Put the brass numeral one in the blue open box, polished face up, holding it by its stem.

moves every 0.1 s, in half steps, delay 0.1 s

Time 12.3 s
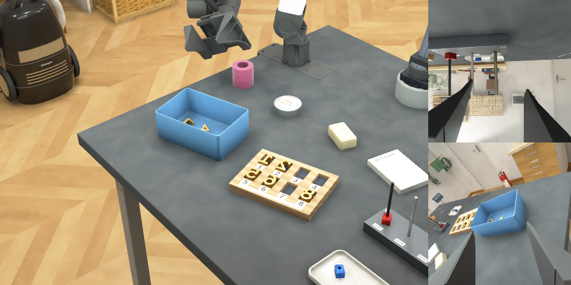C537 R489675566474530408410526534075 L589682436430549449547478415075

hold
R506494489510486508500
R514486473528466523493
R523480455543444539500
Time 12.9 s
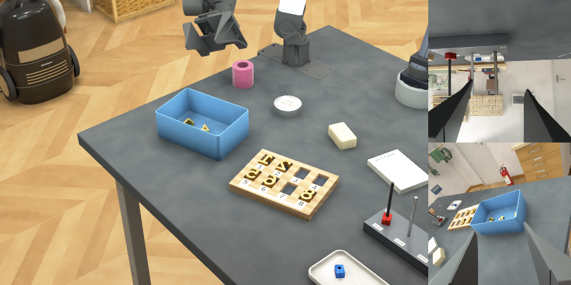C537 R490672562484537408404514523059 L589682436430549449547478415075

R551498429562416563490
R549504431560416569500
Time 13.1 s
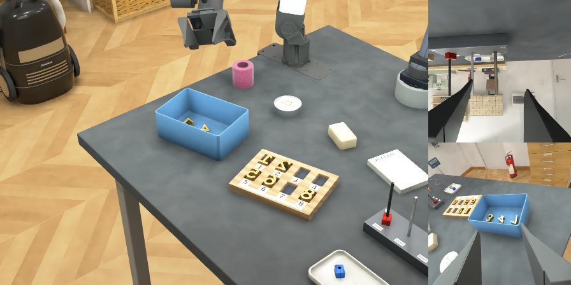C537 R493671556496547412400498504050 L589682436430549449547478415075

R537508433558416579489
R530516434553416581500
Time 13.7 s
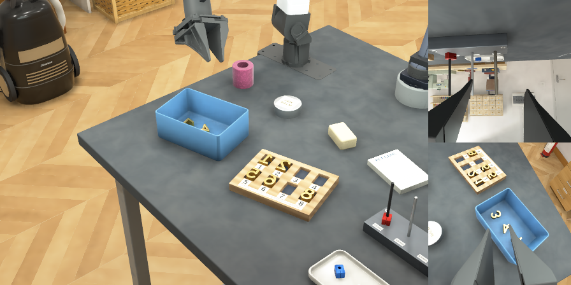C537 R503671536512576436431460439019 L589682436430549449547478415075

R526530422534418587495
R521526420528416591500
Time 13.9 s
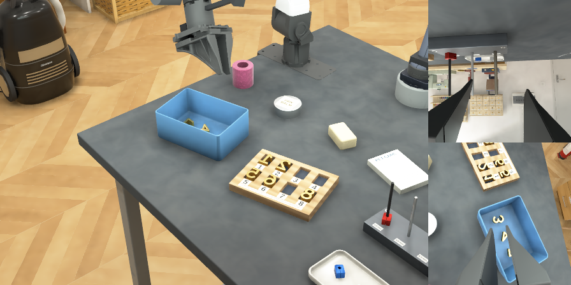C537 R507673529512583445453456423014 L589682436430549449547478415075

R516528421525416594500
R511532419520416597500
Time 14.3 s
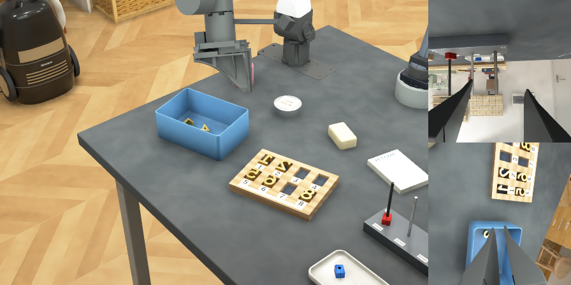C537 R515676517499590457506457410014 L589682436430549449547478415075

R494558428513416598500
R487564429510418600500
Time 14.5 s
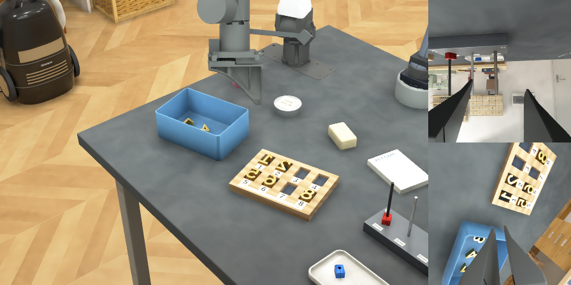C537 R518680511489590458532464413014 L589682436430549449547478415075

R481564429505420598500
R477564440502430588500
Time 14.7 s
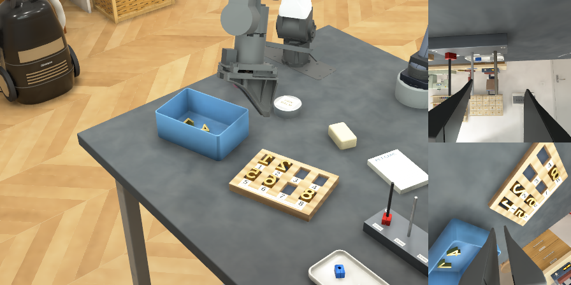C537 R519683506479587456555473421014 L589682436430549449547478415075

R475558452502442575500
R473540464500458559500
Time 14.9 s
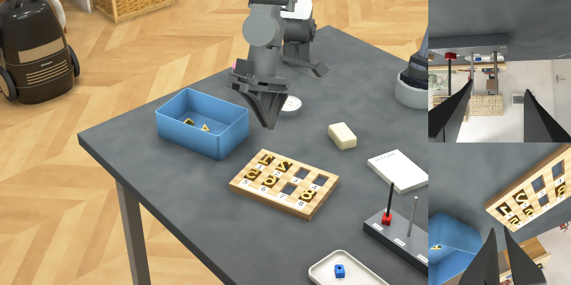C537 R520686502472584453568483429014 L589682436430549449547478415075

R474522473
hold
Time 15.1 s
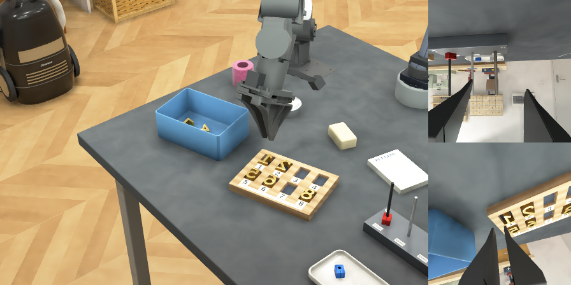C537 R519691500466579450579495438014 L589682436430549449547478415075

hold
R488508491500492513500
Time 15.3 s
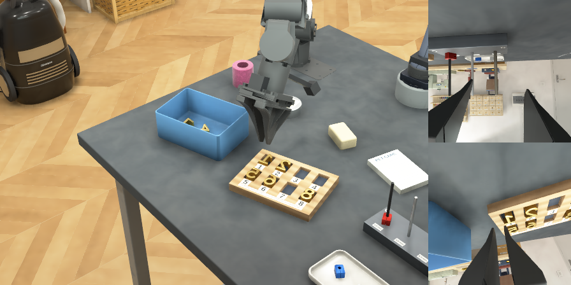C537 R517690498463576447580498441014 L589682436430549449547478415075

R498504495495492513500
R505500491490490516500
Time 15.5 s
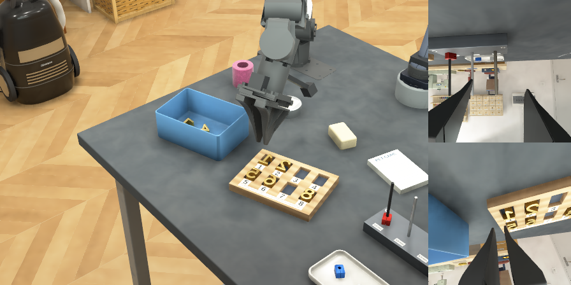C537 R517689498462575446581498441014 L589682436430549449547478415075

R507514486491488520500
R505520474490484522500
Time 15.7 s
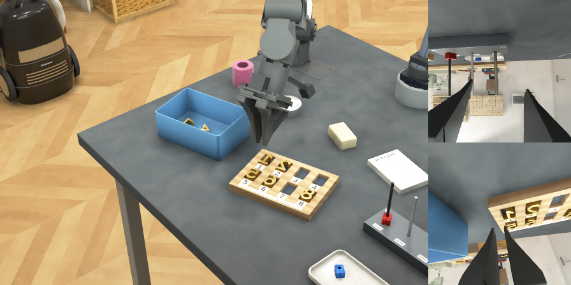C537 R517691498462574445582500442014 L589682436430549449547478415075

R498502454485486522500
R492488442482490519500
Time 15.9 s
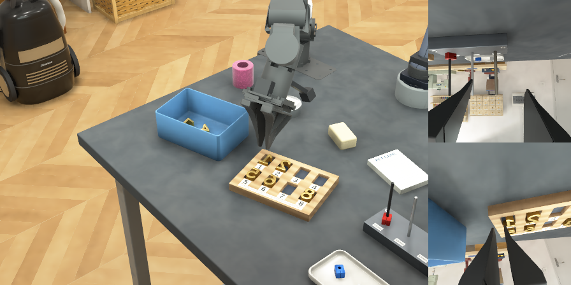C537 R518692498461573444583501444014 L589682436430549449547478415075

R491492448
R493498461
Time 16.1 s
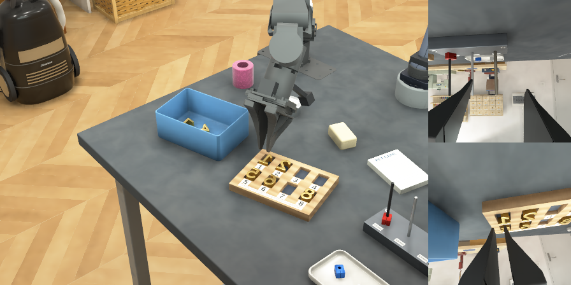C537 R518691494460568439585502447014 L589682436430549449547478415075

hold
R495492473493498508500
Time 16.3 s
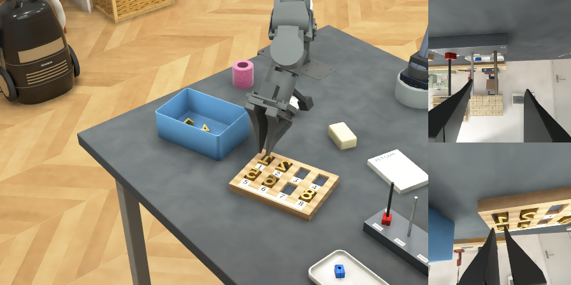C537 R518692493460568439585503447014 L589682436430549449547478415075

R496490475
hold
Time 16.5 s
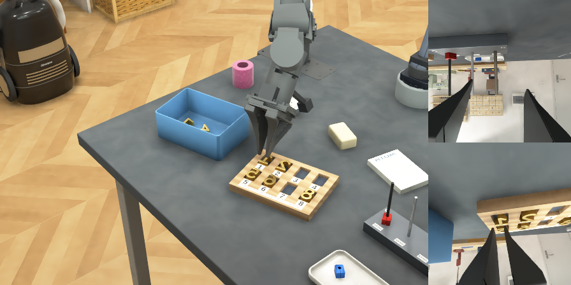C537 R518692492459567438585503447014 L589682436430549449547478415075

hold
hold
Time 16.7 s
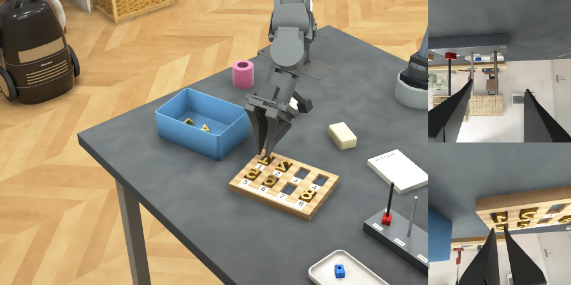C537 R517692492459567438585503447014 L589682436430549449547478415075

R508512495504496499500
R515528505510494495500
R518534509513492494500
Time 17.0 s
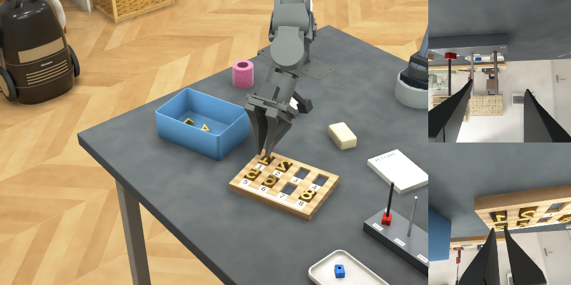C537 R518692491459566437585503447014 L589682436430549449547478415075

R518536509514492492500
R516534508513492494500
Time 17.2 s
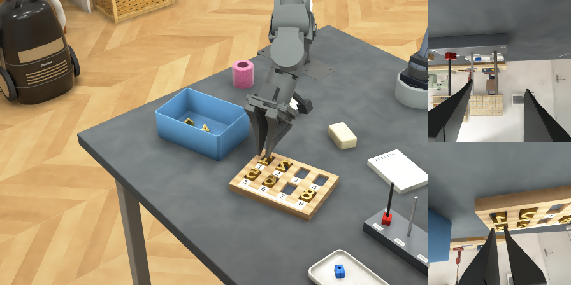C537 R518693492460567438585503448014 L589682436430549449547478415075

R514530507
R511524506512494496500
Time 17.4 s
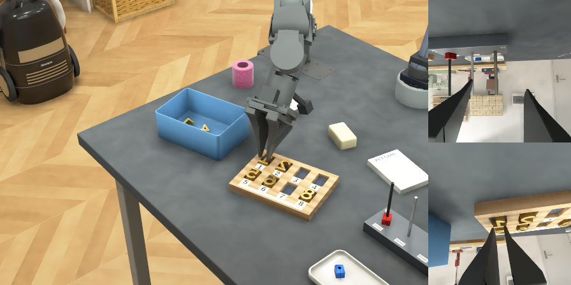C537 R519694492461568438586502449014 L589682436430549449547478415075

R511522506
hold
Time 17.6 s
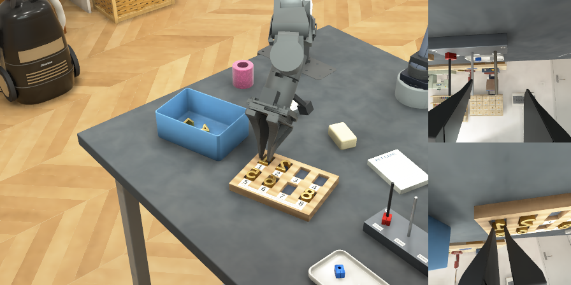C537 R519695492462569439586502449014 L589682436430549449547478415075

hold
R508514501507496498486
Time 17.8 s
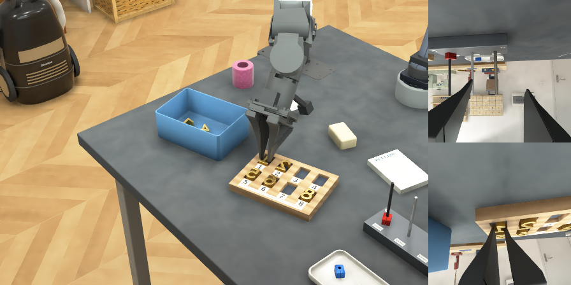C537 R519695492462570439586503449014 L589682436430549449547478415075

hold
hold
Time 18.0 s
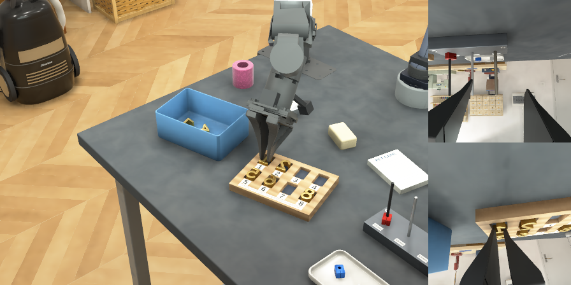C537 R519695492462570439586503449004 L589682436430549449547478415075

hold
R508508501505496498500
R508486496501496498500
R507462492494496498500
R506448489494496500500
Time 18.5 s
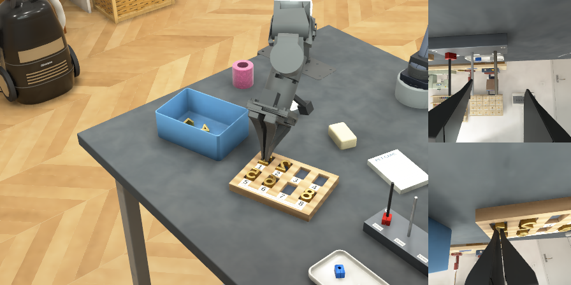C537 R519695492462570439586503449003 L589682436430549449547478415075

R506438489
R506418489
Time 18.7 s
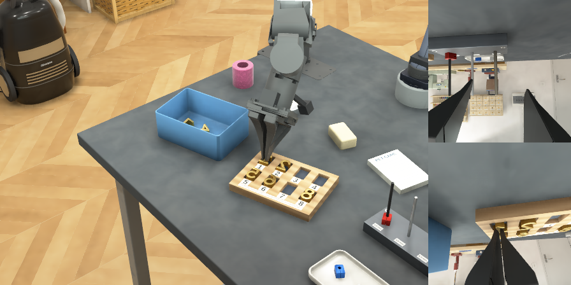C537 R519695492462570440586503449003 L589682436430549449547478415075

R508402490
R508396495
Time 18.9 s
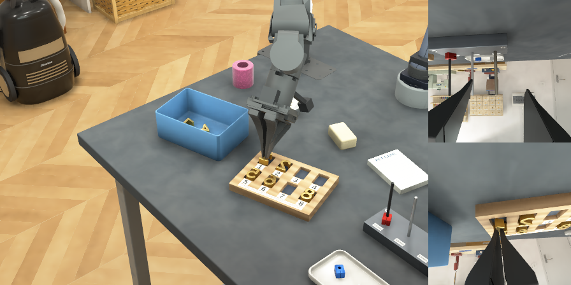C537 R519691492462570439586503449003 L589682436430549449547478415075

R509400499
R509424505
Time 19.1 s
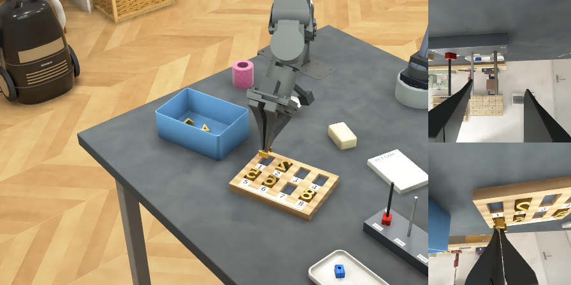C537 R519685491462568438586502449003 L589682436430549449547478415075

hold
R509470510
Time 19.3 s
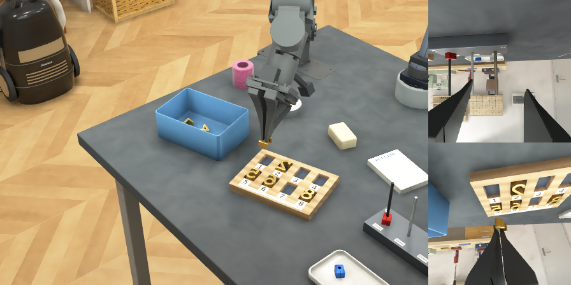C537 R518680490461567437586501449003 L589682436430549449547478415075

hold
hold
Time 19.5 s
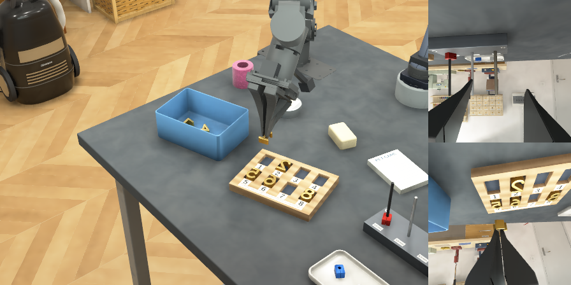C537 R519680491462568438586502449003 L589682436430549449547478415075

hold
R487468525498498499500
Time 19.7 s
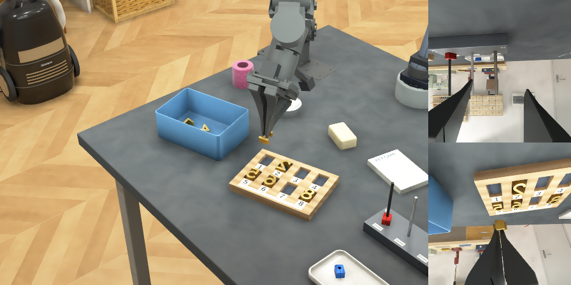C537 R519680492462569439586503449003 L589682436430549449547478415075

R464462553500500500500
R439452580497502501500
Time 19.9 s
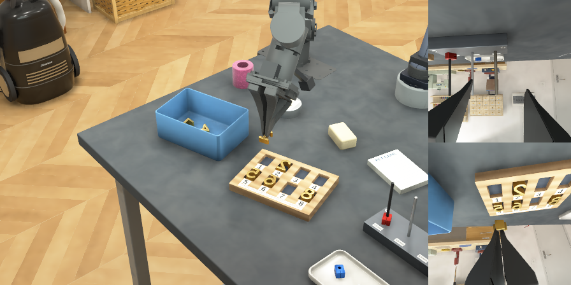C537 R519680492462569439586503449003 L589682436430549449547478415075

R422452603499504502500
R417466617501502503500
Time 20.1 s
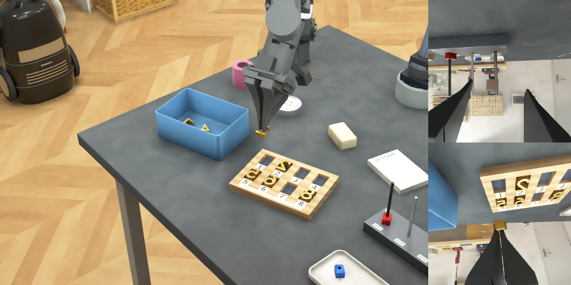C537 R513675497460567438585501447003 L589682436430549449547478415075

R423478617503498503500
R424486609501494504500
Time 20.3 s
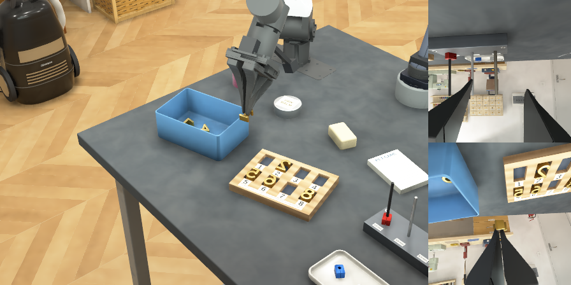C537 R505671505456566439582501443003 L589682436430549449547478415075

R424492598497494508500
R425500588495492507500
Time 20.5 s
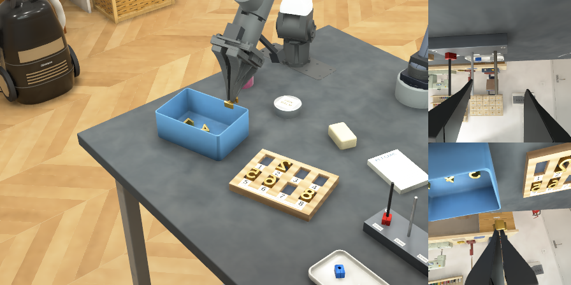C537 R500670512455565439581502442003 L589682436430549449547478415075

R429512576495492507500
R444520554495490509500
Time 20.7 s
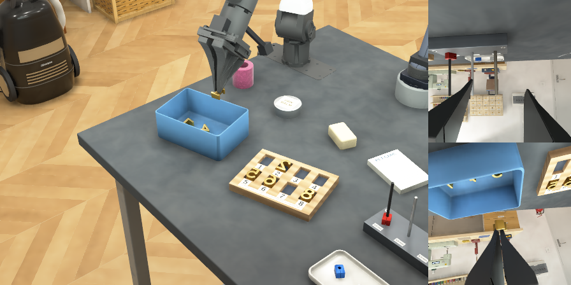C537 R492671522453565441580503440003 L589682436430549449547478415075

R460524534
R478516513
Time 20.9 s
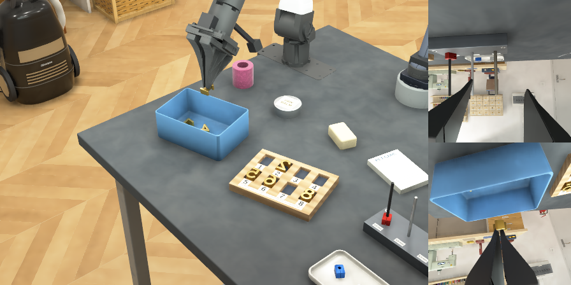C537 R487674527452566442579504439003 L589682436430549449547478415075

hold
hold
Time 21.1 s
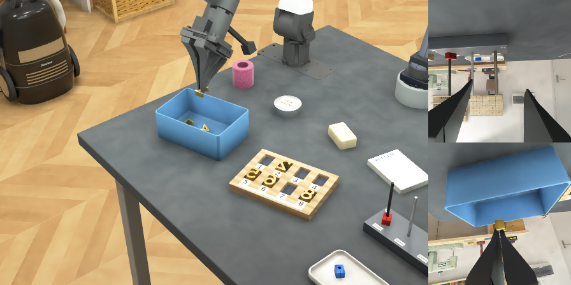C537 R486677530453566442580504440003 L589682436430549449547478415075

hold
R470490478495500507500
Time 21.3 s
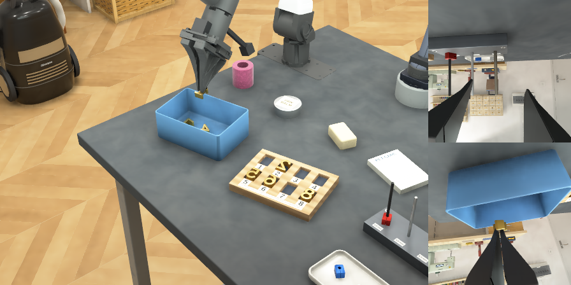C537 R486676529453565440581505442003 L589682436430549449547478415075

R446504467502504507500
R439538463503508503500
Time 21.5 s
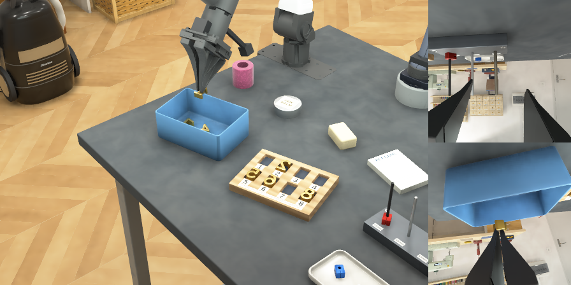C537 R485676529453565440581505442003 L589682436430549449547478415075

R440570461504512499500
R452582469
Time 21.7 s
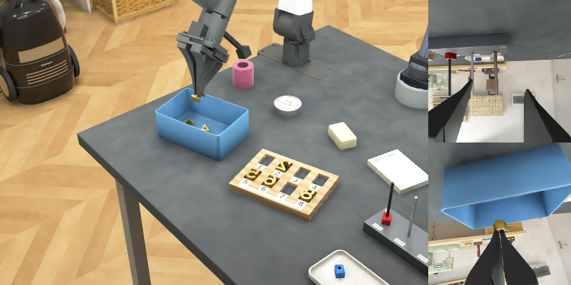C537 R482681526454567442581505441003 L589682436430549449547478415075

R461580477
R468568482
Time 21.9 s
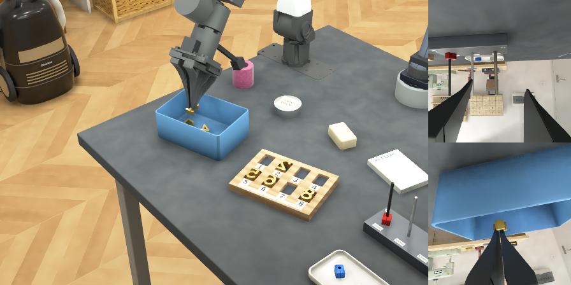C537 R480687524454569444580505441003 L589682436430549449547478415075

R476558489
R480544491
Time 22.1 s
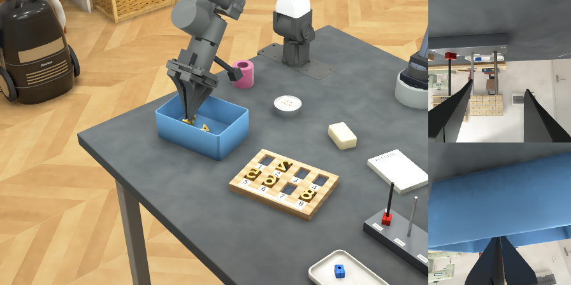C537 R478693523454569444580505440003 L589682436430549449547478415075

R481530493
R483522494
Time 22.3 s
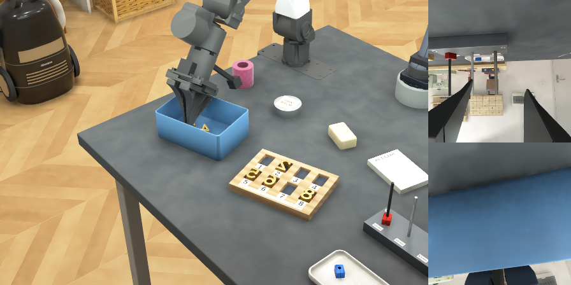C537 R478696523454569444580505440003 L589682436430549449547478415075

R486520497
hold
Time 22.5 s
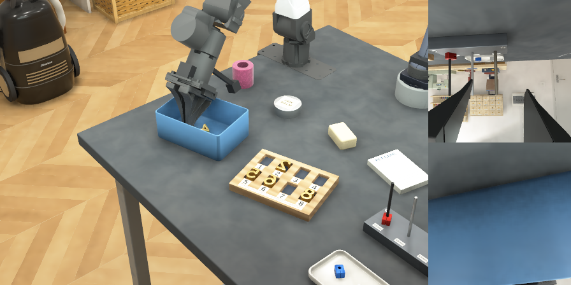C537 R477696522453568443580505440003 L589682436430549449547478415075

hold
hold
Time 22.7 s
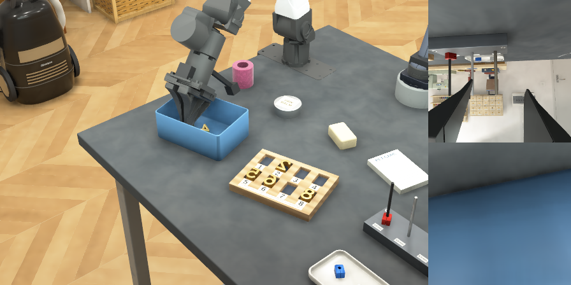C537 R477696521452566442580506440003 L589682436430549449547478415075

hold
R498510506501504498500
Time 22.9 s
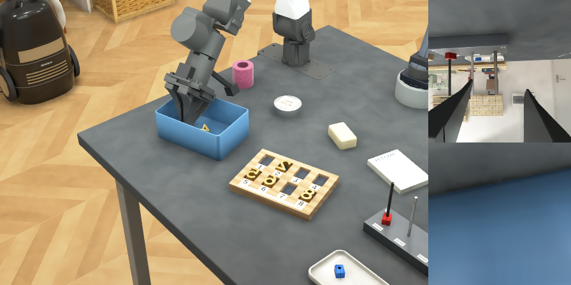C537 R477696521452566442580506440003 L589682436430549449547478415075

R501504503500500500510
R501502503500500500507
hold
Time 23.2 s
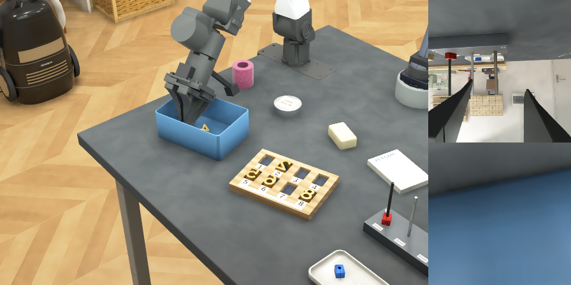C537 R477696521452566442580506440013 L589682436430549449547478415075

hold
R499500504
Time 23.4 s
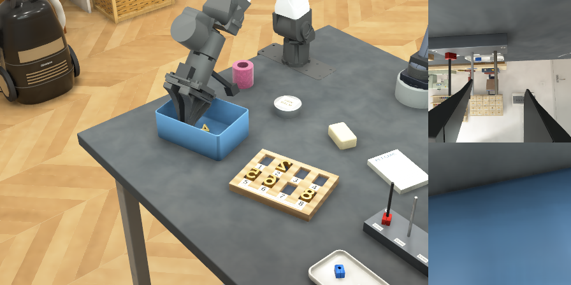C537 R477696521452566442580506440010 L589682436430549449547478415075

R493480502497504501500
R487456500495506502500
R487432502
R490406505
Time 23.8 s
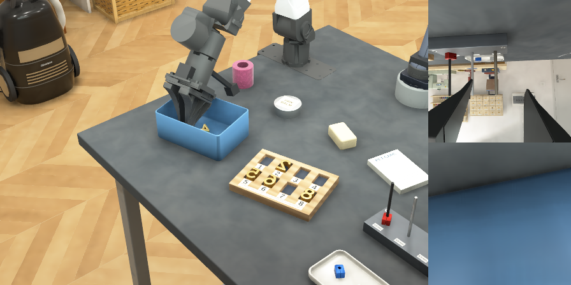C537 R477695521452566442580506440010 L589682436430549449547478415075

R496372511495502502500
R509354522500498500500
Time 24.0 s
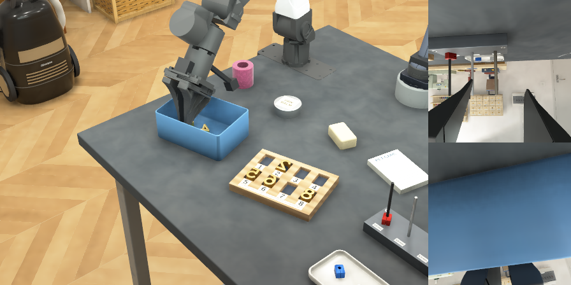C537 R476690521451565442580506440010 L589682436430549449547478415075

R528356540507496494500
R549370558512494490540
